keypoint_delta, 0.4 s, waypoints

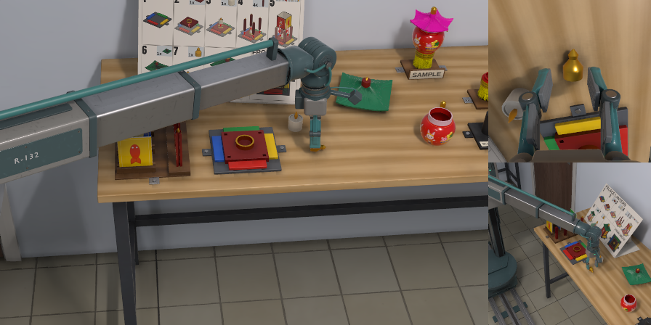R 213 1241 1512, 9 100 0, -8 0 -100, 42. Base. Camera 1284, 2 66 75, 100 -3 0

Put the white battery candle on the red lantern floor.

R444466524569479526594479496 B500500500
